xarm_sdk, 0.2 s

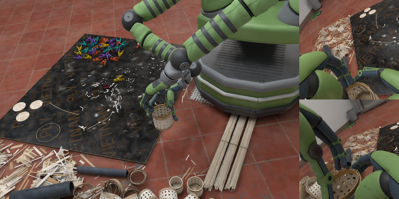R 605 -277 260, 84 19 -50, 21 -98 0, 87, tips 14 -10 145, 24 92 144, 6 93 144. L 603 -286 316, -2 9 -100, -38 92 9, 61, tips 15 -3 145, 23 -78 144, 6 -79 144. Camera 1305 38 1101, -64 -34 -69, -37 92 -11
right.set_servo_cartesian([604.8, -276.8, 259.9, -179.7, -59.8, 12.1])
right.set_gripper_position(626)
right.move_thumb(14.3, -9.7, 145.2)
right.move_index(23.7, 91.6, 143.9)
right.move_middle(6.3, 92.8, 144.1)
left.set_servo_cartesian([603.5, -285.7, 315.8, 174.8, 1.1, -157.8])
left.set_gripper_position(438)
left.move_thumb(15.0, -2.8, 145.5)
left.move_index(23.5, -78.4, 143.9)
left.move_middle(6.2, -78.9, 144.1)

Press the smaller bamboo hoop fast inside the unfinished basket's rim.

right.set_servo_cartesian([605.1, -277.0, 260.0, -179.7, -59.8, 12.1])
right.set_gripper_position(515)
right.move_thumb(15.9, 29.5, 149.4)
right.move_index(21.4, 59.3, 138.5)
right.move_middle(6.2, 72.7, 140.2)
left.set_servo_cartesian([603.9, -286.5, 315.5, 174.8, 1.1, -157.9])
left.set_gripper_position(440)
left.move_thumb(15.2, -2.4, 145.6)
left.move_index(23.4, -78.5, 143.8)
left.move_middle(6.2, -79.0, 144.1)
